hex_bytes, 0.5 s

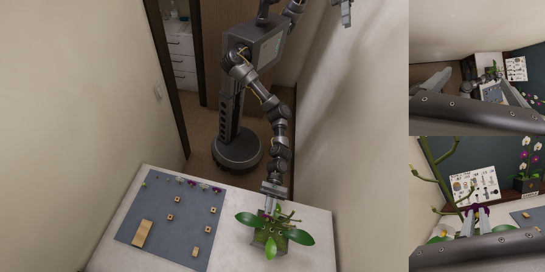R 215 840 225, -34 12 -93, -94 -3 34, 11. L 530 365 800, 17 77 -62, -58 -43 -69, 110. Base. Camera 1096, -5 80 60, 100 6 0

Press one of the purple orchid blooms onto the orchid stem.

76E8477F08117BF897FFF800800800800800800000800800800
